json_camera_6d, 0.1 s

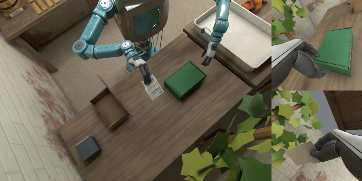R 54 -47 792, 33 94 7, 18 1 -98, 0, tips 20 44 123, 24 53 125, 5 50 124. L 451 -207 1090, -11 38 92, 10 -92 39, 45, tips 15 -17 124, 21 -76 125, 4 -77 125. Base. Camera 1927, -11 -36 -93
{"right": {"position": [0.054, -0.047, 0.792], "rotation": [0.925, -0.340, 0.167, 0.180, 0.007, -0.984], "gripper": 0.000, "thumb": [0.020, 0.044, 0.123], "index": [0.024, 0.053, 0.125], "middle": [0.005, 0.050, 0.124]}, "left": {"position": [0.451, -0.207, 1.090], "rotation": [-0.989, -0.134, -0.063, 0.099, -0.917, 0.386], "gripper": 0.045, "thumb": [0.015, -0.017, 0.124], "index": [0.021, -0.076, 0.125], "middle": [0.004, -0.077, 0.125]}, "base": [0.000, 0.000, 0.000]}

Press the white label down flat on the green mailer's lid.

{"right": {"position": [0.092, -0.061, 0.824], "rotation": [0.925, -0.340, 0.167, 0.180, 0.007, -0.984], "gripper": 0.000, "thumb": [0.021, 0.066, 0.111], "index": [0.019, 0.033, 0.114], "middle": [0.005, 0.042, 0.119]}, "left": {"position": [0.451, -0.203, 1.089], "rotation": [-0.987, -0.145, -0.062, 0.113, -0.927, 0.358], "gripper": 0.045, "thumb": [0.015, -0.016, 0.124], "index": [0.021, -0.077, 0.125], "middle": [0.004, -0.077, 0.125]}, "base": [0.000, 0.000, 0.000]}
